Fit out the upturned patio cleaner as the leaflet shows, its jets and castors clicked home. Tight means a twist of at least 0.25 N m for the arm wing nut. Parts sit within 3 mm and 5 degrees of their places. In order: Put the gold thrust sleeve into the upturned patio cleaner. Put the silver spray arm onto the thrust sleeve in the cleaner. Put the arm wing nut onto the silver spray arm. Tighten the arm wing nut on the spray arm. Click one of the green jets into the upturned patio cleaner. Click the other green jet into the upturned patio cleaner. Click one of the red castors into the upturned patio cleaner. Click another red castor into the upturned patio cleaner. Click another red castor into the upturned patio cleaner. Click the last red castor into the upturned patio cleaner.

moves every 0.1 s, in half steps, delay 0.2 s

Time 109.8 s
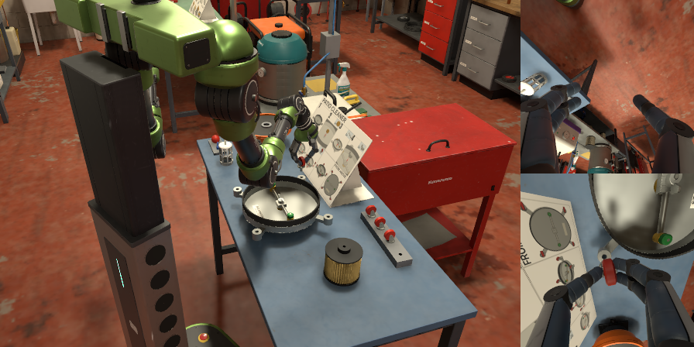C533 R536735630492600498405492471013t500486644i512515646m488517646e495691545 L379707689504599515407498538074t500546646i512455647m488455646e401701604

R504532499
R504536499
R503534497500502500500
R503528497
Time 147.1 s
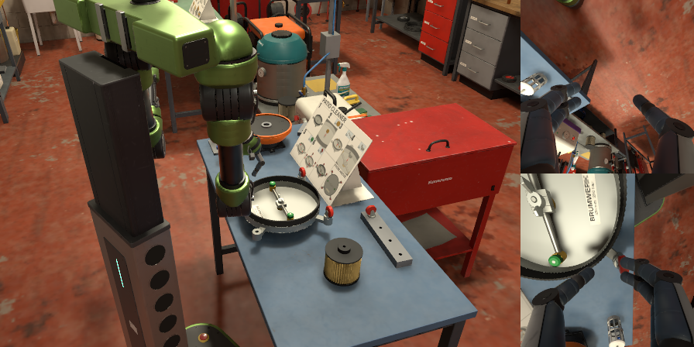C533 R487736610492600498404492473036t500473645i512527646m488526646e478701523 L379707689504599515407498538074t500546646i512455647m488455646e401701604

R659502461500534497500
R659506461500540497500
R659508461500546497500
R659508461499554496500
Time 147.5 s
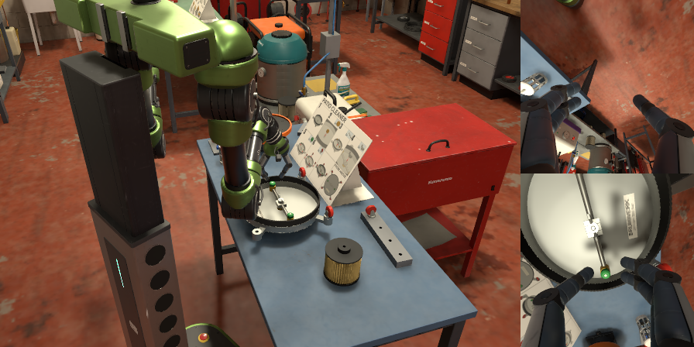C533 R512734604492600499401492486038t500472646i512527647m488526646e483702521 L379707689504599515407498538074t500546646i512455647m488455646e401701604

R659510461499560496500
R659512461499568496500
R659514461499574496500
R659516461500580497500
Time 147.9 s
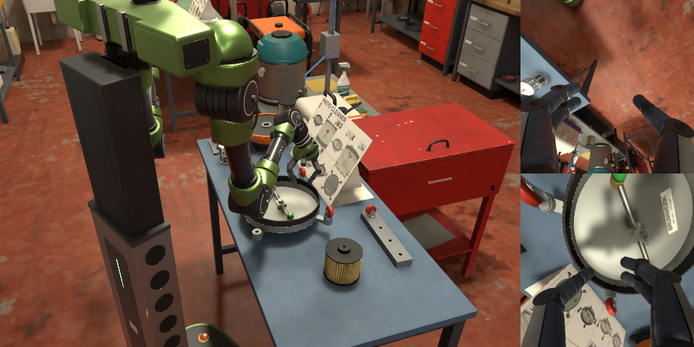C533 R537736599493600500401493514038t500472646i512527647m488526646e490700524 L379707689504599515407498538074t500546646i512455647m488455646e401701604

R658518463500584497500
R649518462499586496500
R641518465497586497500
R622518468497580497500
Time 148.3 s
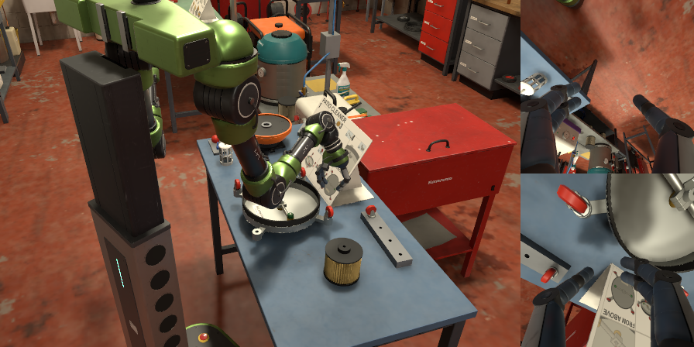C533 R562739593494600503416494554038t500472646i512527647m488526646e501696531 L379707689504599515407498538074t500546646i512455647m488455646e401701604

R605516473499572499500
R586514476500562497500
R569514481500552497500
R553514484500540497500
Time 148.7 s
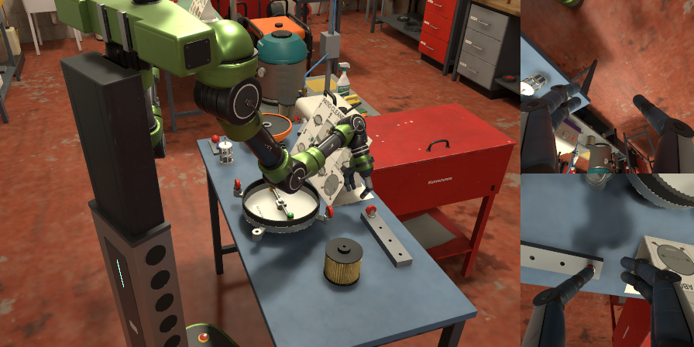C533 R583742589497600504448495585038t500472646i512527647m488526646e516688539 L379707689504599515407498538074t500546646i512455647m488455646e401701604

R539514489500528500500
R523508493500518500500
hold
hold
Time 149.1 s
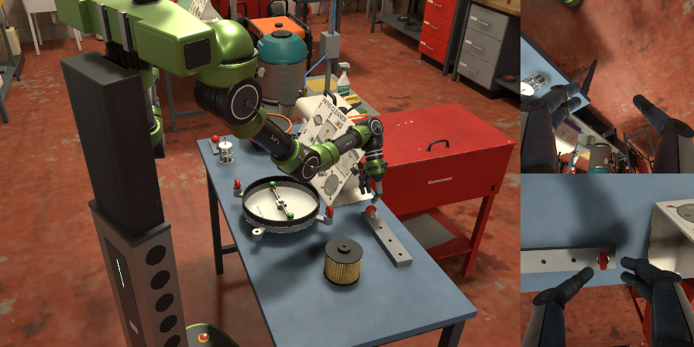C533 R593745586499600504471496595038t500472646i512527647m488526646e525681542 L379707689504599515407498538074t500546646i512455647m488455646e401701604

hold
hold
hold
hold
R500512494
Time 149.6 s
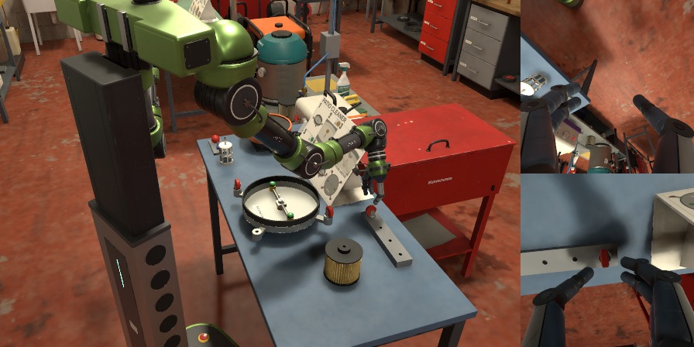C533 R595745586499600504475496597038t500472646i512527647m488526646e527679543 L379707689504599515407498538074t500546646i512455647m488455646e401701604

R500524492
R500540492501502499500
R500548492
R499552493
R500548494
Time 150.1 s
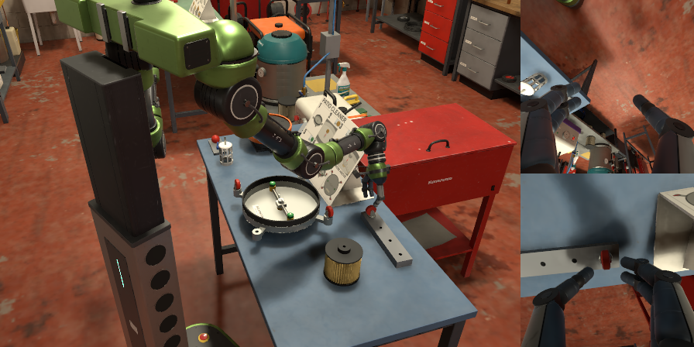C533 R595748585499600504475496597038t500472646i512527647m488526646e527679543 L379707689504599515407498538074t500546646i512455647m488455646e401701604

R499540496
R499530496
R497518497
hold
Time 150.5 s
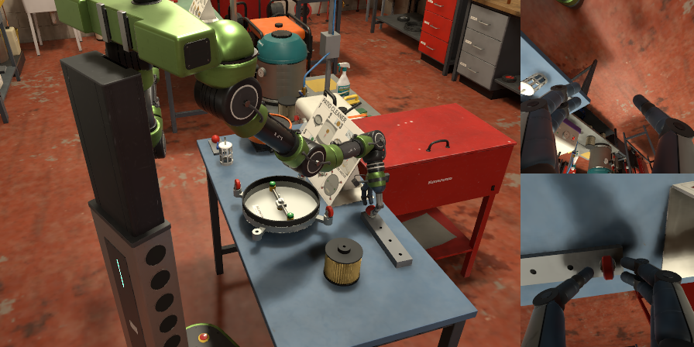C533 R595756585499600504475496597038t500472646i512527647m488526646e528677544 L379707689504599515407498538074t500546646i512455647m488455646e401701604

hold
hold
hold
R500498497
hold
